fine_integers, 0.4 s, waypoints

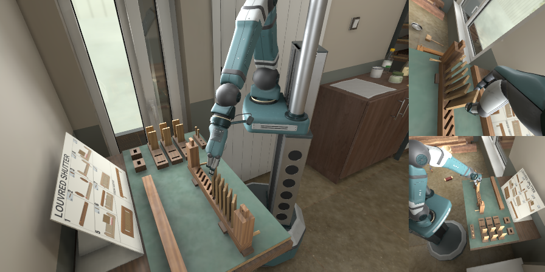R 235 487 188, 14 -2 -99, 17 99 0, 19, tips 15 23 124, 15 69 125, 7 45 62. Base. Camera 146 1014 649, 18 -83 -53, -98 -18 -5
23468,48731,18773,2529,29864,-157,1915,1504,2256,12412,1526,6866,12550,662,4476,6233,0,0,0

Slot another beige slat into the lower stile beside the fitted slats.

23271,48695,18173,2533,29892,-128,440,1558,3180,12233,1618,5922,12313,663,4478,6223,6,1,5
